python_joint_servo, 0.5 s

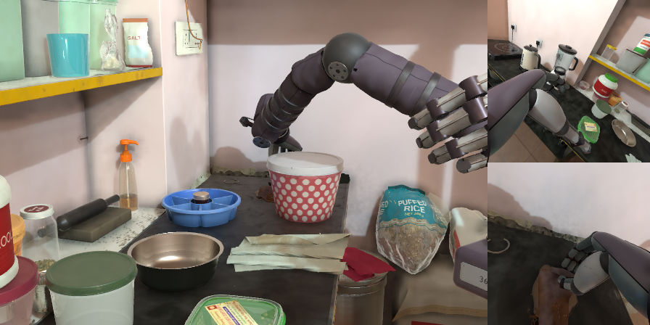R joints 35 44 -57 83 -18 36 107, 116 -873 46, 1 -20 -98, -92 -39 7, 19, tips 15 25 140, 21 59 141, 4 58 140, -12 59 136, -28 61 121. L joints -76 -1 -60 111 35 20 5, 565 49 365, 13 -83 -54, -99 -12 -4, 114, tips 15 24 137, 21 -109 141, 4 -109 141, -13 -110 136, -28 -111 118. Torso joints 464. Camera 995 348 439, -52 -82 -23, -85 53 0
right.servo_j([0.617, 0.771, -0.986, 1.448, -0.312, 0.631, 1.870])
right.gripper.move(0.019)
right.move_thumb(0.015, 0.025, 0.140)
right.move_index(0.021, 0.059, 0.141)
right.move_middle(0.004, 0.058, 0.140)
right.move_ring(-0.012, 0.059, 0.136)
right.move_little(-0.028, 0.061, 0.121)
left.servo_j([-1.333, -0.022, -1.053, 1.936, 0.617, 0.347, 0.089])
left.gripper.move(0.114)
left.move_thumb(0.015, 0.024, 0.137)
left.move_index(0.021, -0.109, 0.141)
left.move_middle(0.004, -0.109, 0.141)
left.move_ring(-0.013, -0.110, 0.136)
left.move_little(-0.028, -0.111, 0.118)
torso.move(0.464)

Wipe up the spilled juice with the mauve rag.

right.servo_j([0.806, 0.577, -0.703, 1.430, -0.229, 0.617, 1.515])
right.move_thumb(0.016, 0.024, 0.139)
right.move_index(0.021, 0.058, 0.141)
right.move_middle(0.004, 0.059, 0.140)
left.servo_j([-1.333, -0.020, -1.054, 1.935, 0.623, 0.349, 0.084])
